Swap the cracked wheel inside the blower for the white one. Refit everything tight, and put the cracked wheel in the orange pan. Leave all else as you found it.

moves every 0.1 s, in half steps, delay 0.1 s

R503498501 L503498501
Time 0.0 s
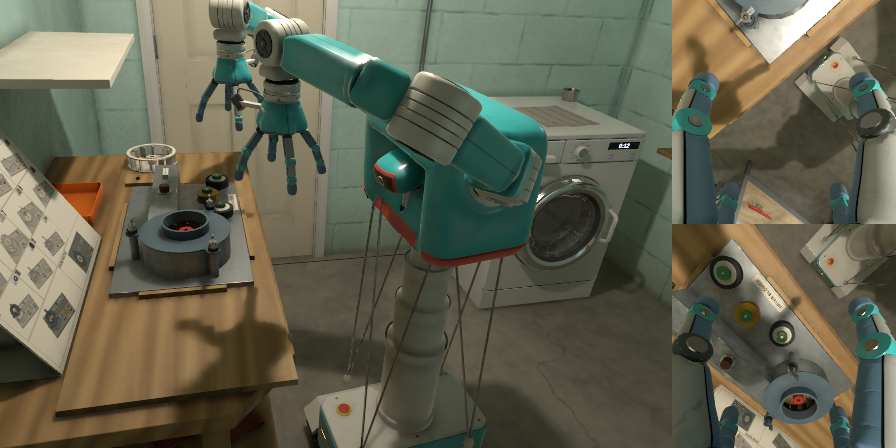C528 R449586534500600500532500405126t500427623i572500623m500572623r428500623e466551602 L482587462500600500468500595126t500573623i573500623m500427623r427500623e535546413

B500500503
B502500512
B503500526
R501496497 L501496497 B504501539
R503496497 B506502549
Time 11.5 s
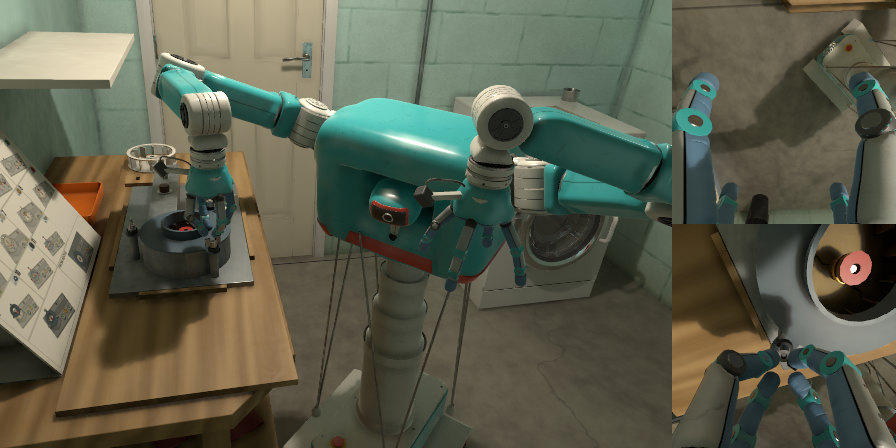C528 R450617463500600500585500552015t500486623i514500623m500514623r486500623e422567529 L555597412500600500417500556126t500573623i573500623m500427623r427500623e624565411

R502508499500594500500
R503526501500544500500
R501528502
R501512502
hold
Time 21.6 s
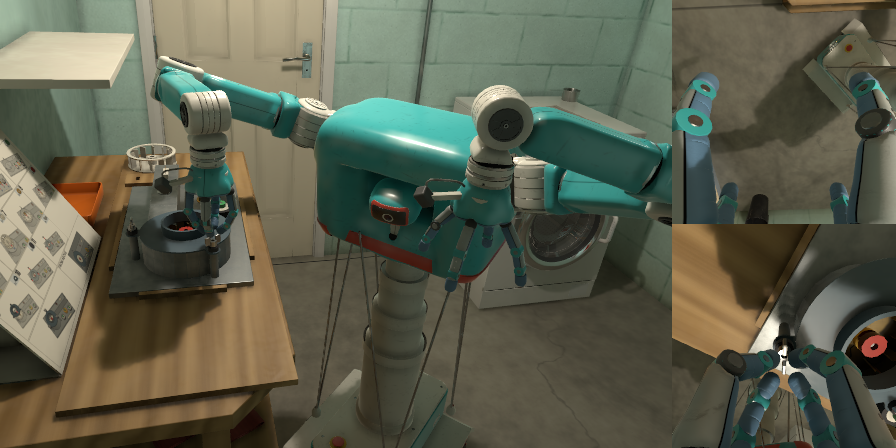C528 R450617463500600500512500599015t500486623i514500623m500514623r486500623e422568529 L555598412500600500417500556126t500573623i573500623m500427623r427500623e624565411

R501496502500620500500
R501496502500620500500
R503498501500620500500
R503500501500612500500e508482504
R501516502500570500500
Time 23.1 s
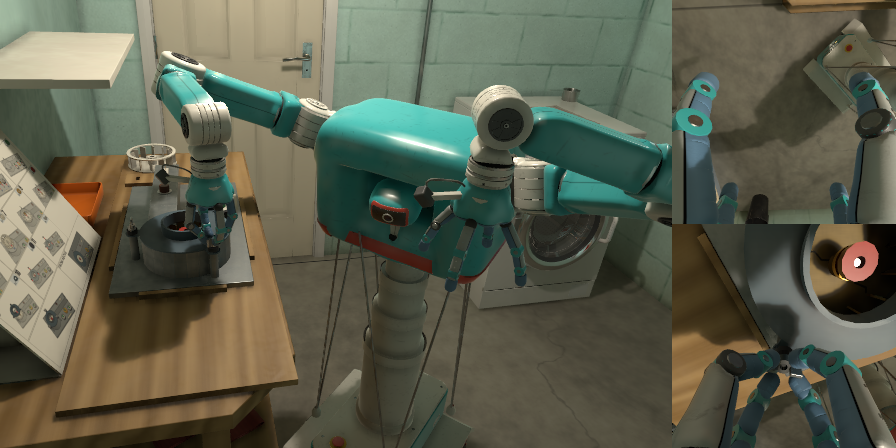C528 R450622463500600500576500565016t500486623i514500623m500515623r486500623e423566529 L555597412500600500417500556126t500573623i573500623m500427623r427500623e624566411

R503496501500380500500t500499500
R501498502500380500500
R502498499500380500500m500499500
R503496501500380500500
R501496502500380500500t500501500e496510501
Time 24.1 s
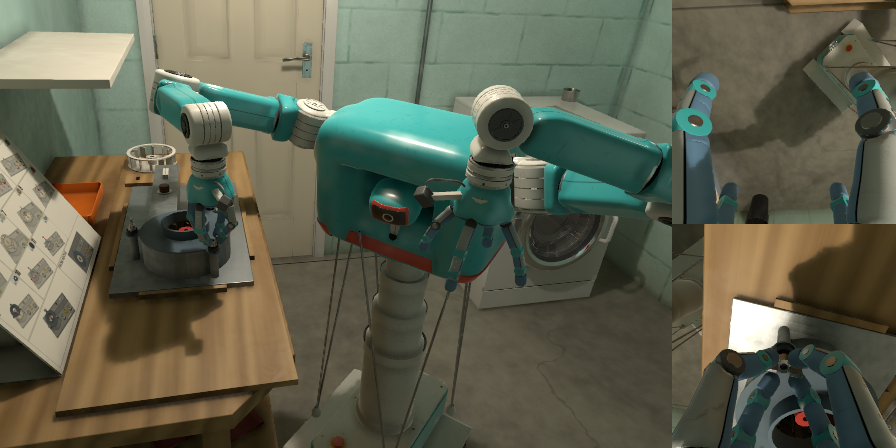C528 R450621463500600500402500519016t500485624i514500623m500515623r486500623e420575527 L555597412500600500417500556126t500573623i573500623m500427623r427500623e624565411

R503496501500380500500t500502499
R503496501500380500500m500498499
R501498502500380500500
R500496500500380500500m500497499
R503496501500380500500e498508501
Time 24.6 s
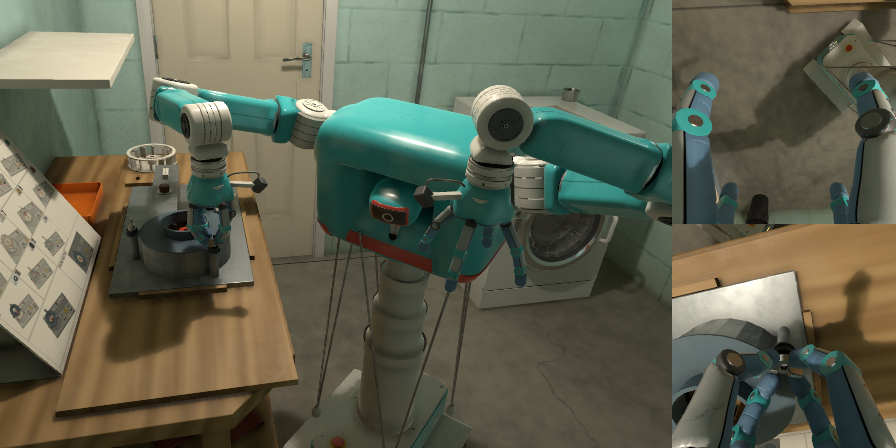C528 R450621463500600500439500420016t500486623i514500623m500515623r486500623e420578527 L555597412500600500417500556126t500573623i573500623m500427623r427500623e624565411

R503494501500380500500
R501488502500386500500
R501476502500428500500
R503468501500484500500
R503476501500546500500
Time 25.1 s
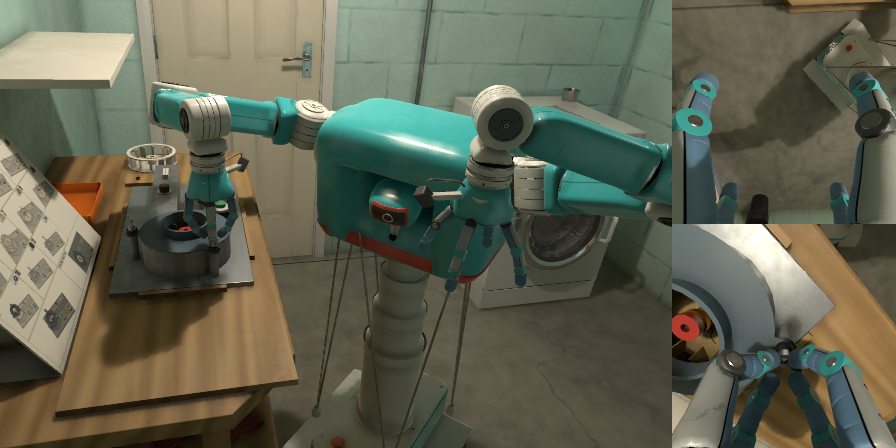C528 R450619463500600500521500402014t500486623i514500623m500514623r486500623e419580526 L555597412500600501417500556126t500573623i573500623m500427623r427500623e624566411

R501490502500594500500t500499500m500501500
R501498502500614500500e503482503
R501498502500618500500
R501496502500620500500
R501498502500620500500
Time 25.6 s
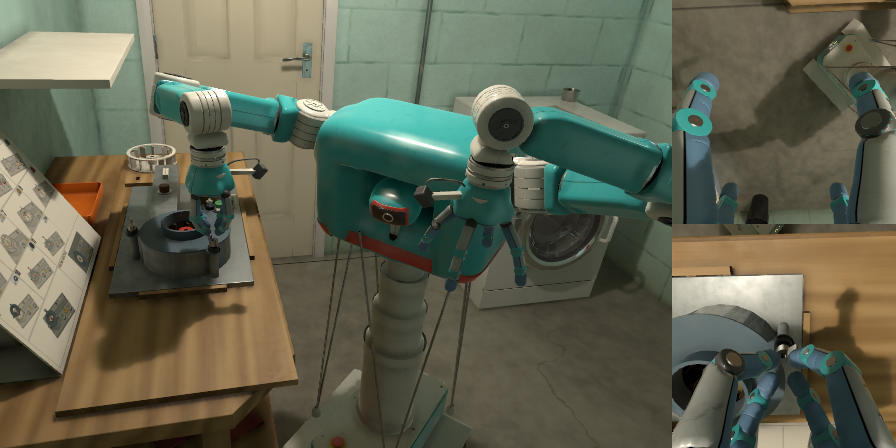C528 R450616463500600500437500423014t500486623i514500623m500514623r486500623e420576527 L555597412500600500417500556126t500573623i573500623m500427623r427500623e624565411

R500498500500620500500
R501498502500620500500e504482505
R501496502500620500500
R501496502498620501500
R501498502500620500500
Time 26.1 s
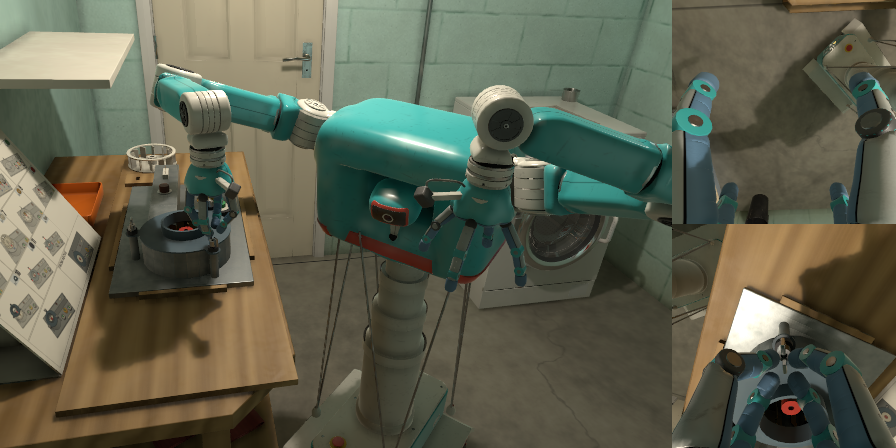C528 R450616463500600500403500524015t500486623i514500623m500514623r486500623e421572527 L555597412500600500417500556126t500573623i573500623m500427623r427500623e624566411

R501496502500620500500
R501496502500620500500e506480505
R501498502500620500500
R503498501500620500500
R503496501498620501500
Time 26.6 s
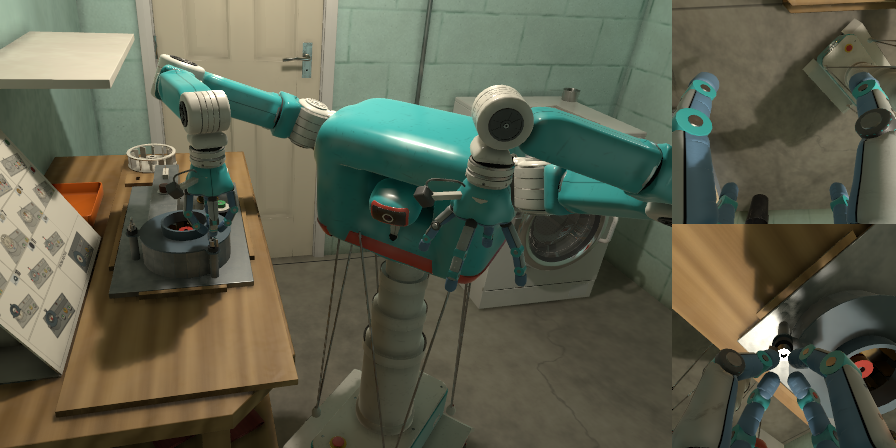C528 R450617463500600501468500595015t500486623i514500623m500514623r486500623e422568529 L555597412500600500417500556126t500573623i573500623m500427623r427500623e624566411

R501496502498620501500e508478504
R501496502500620500500
R501498502500620500500
R501498502500620500500
R501496502500620500500
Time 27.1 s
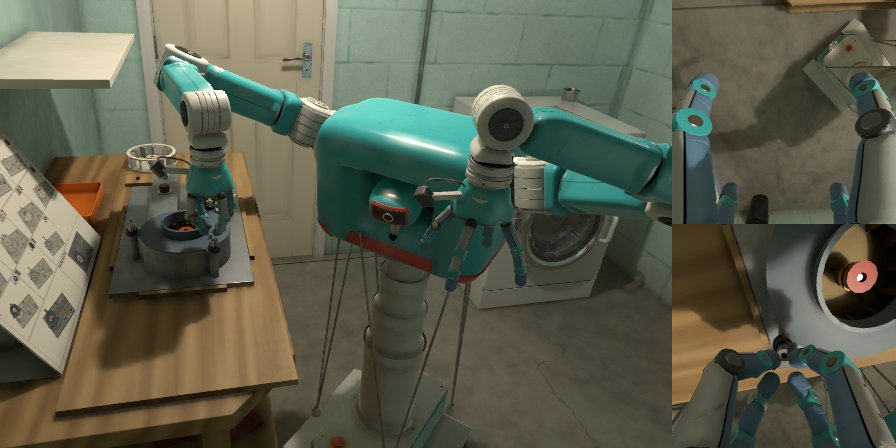C528 R450617463500600500579500561015t500486623i514500623m500514623r486500623e424563529 L555597412500600500417500556126t500573623i573500623m500427623r427500623e624565411

R503500501500610500500
R503516501500570500500e504492501
R501530502500526500500
R501522502
hold
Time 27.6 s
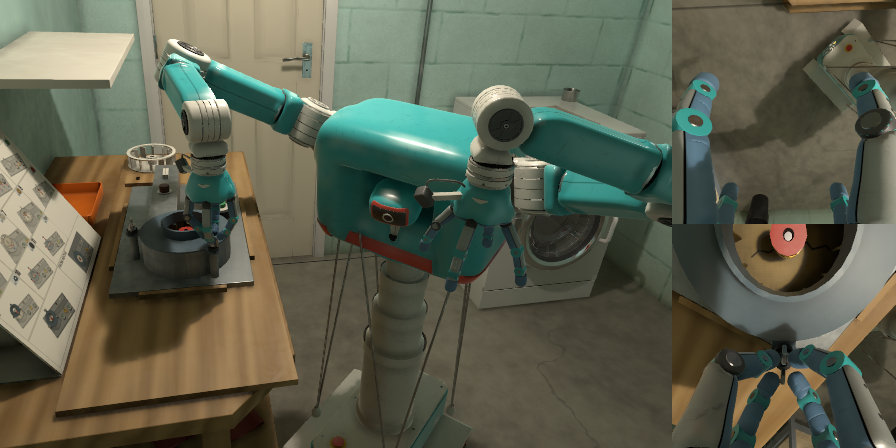C528 R450621463500600501600500501015t500486623i514500623m500514623r486500623e425561530 L555598412500600501417500556126t500573623i573500623m500427623r427500623e624566411

hold
hold
R500498500500450500500
R500498500500400500500
R501498502500382500500
R501498502500382500500
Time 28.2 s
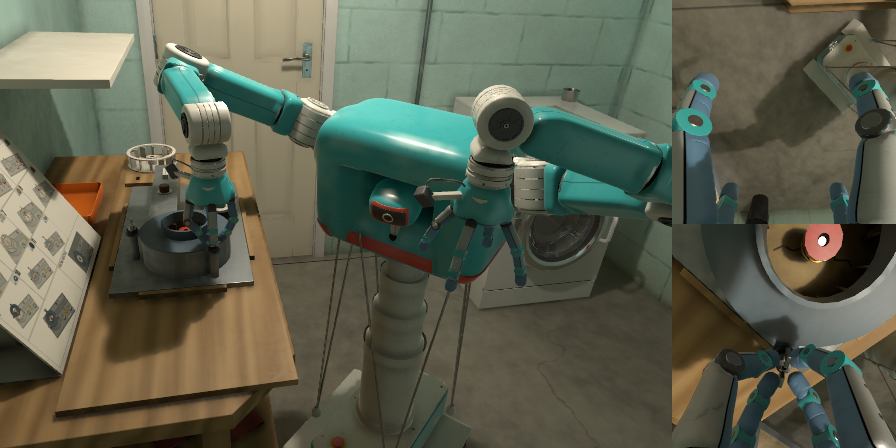C528 R450621463500600500596500526015t500486623i515500623m500514623r485500623e424563529 L555597412500600500417500556126t500573623i573500623m500427623r427500623e624566411

R501498502500380500500e494512500
R501498502500380500500r501500500
R503498501500378500500
R503498501500380500500
R501498502500380500500i499500499
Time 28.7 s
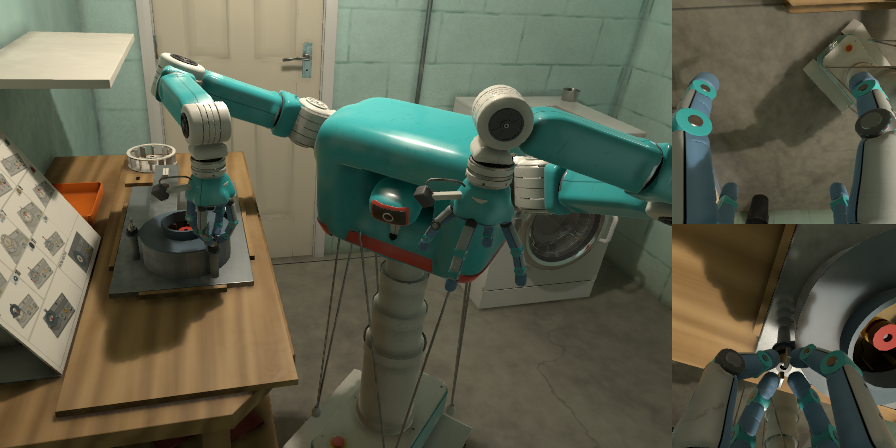C528 R450621463500600500508500600015t500486623i515500623m500514623r485500623e422568529 L555597412500600500417500556126t500573623i573500623m500427623r427500623e624565411

R501498502500380500500e496514499
R501496502500380500500
R501496502500380500500i498500500
R501498502500380500500r501500500
R503498501500380500500e497510499
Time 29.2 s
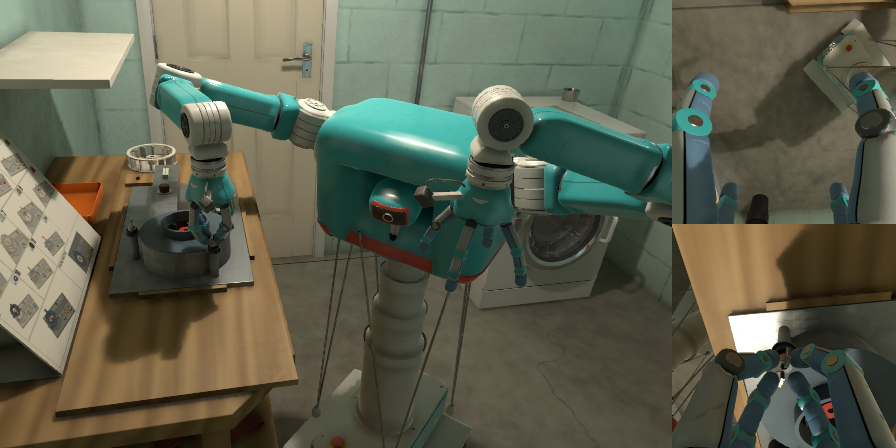C528 R450621463500600501414500551015t500486623i515500623m500514623r485500623e421572528 L555597412500600501417500556126t500573623i573500623m500427623r427500623e624565411

R503498501500380500500
R501496502500380500500
R501498502500378500500
R503498501500380500500i498500499
R503498501500382500500e499510496
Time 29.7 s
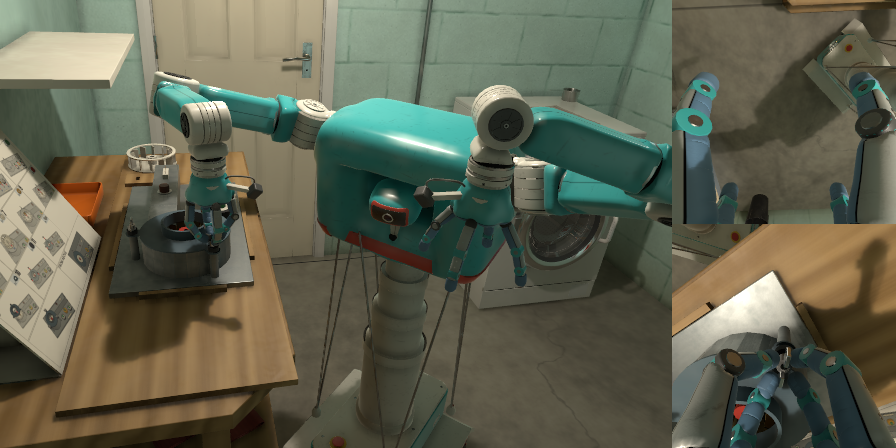C528 R450621463500600500411500454015t500486623i515500624m500514623r485500624e420576527 L555597412500600500417500556126t500573623i573500623m500427623r427500623e624566411

R501496502500380500500
R501494502500380500500r502500499
R501490502500388500500
R501476502500430500500
R503466501498482501500
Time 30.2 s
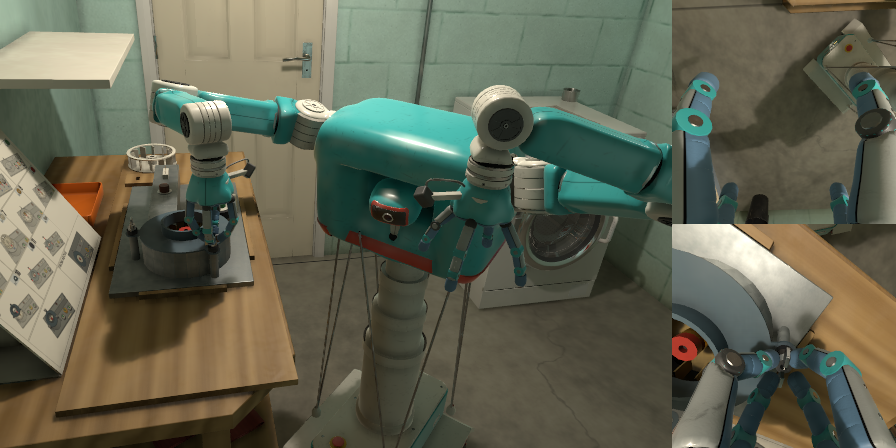C528 R450621463500600501511500401015t500486623i514500623m500514623r485500624e419579526 L555598412500600500417500556126t500573623i573500623m500427623r427500623e624565411

R503476501500542500500e505476503
R501490502500588500500i501500500r499500500e503482503
R500496500500608500500e503484503
R501498502500612500500
R501498502500612500500
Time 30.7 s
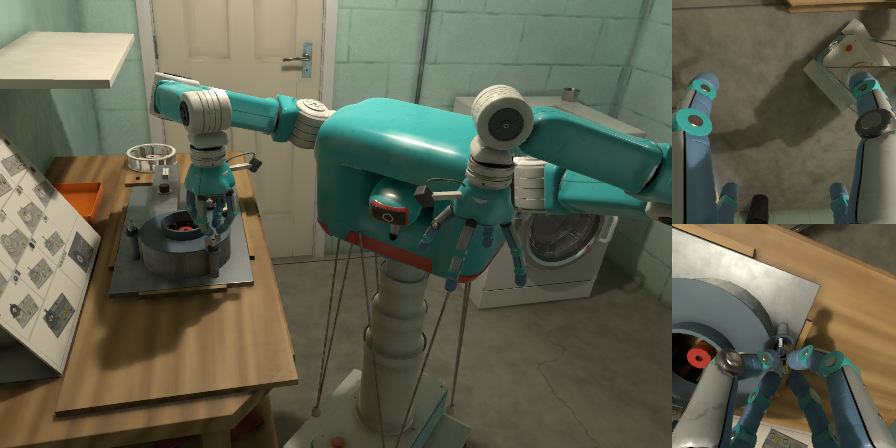C528 R450616463500600500469500405015t500486623i514500623m500514623r486500623e420575527 L555597412500600500417500556126t500573623i573500623m500427623r427500623e624565411

R501498502500612500500
R501496502500614500500
R501496502500614500500
R501496502500612500500e504482505
R501498502500612500500
